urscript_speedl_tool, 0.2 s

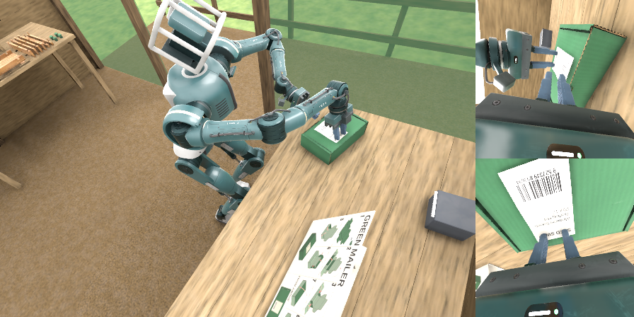R 286 850 690, 16 97 -19, 78 -1 63, 28. L 203 825 790, 61 27 -74, -17 96 21, 13. Base. Camera 1744, -13 80 58, 99 16 0

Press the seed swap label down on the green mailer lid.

speedl(in_tool([0.000, 0.000, -0.002, 0.00, 0.00, 0.00]), a=5) # right
rq_move(189) # right
speedl(in_tool([-0.003, 0.133, -0.083, -0.11, 0.00, 0.00]), a=5) # left
rq_move(225) # left
set_base([0.000, 0.000, 0.00])
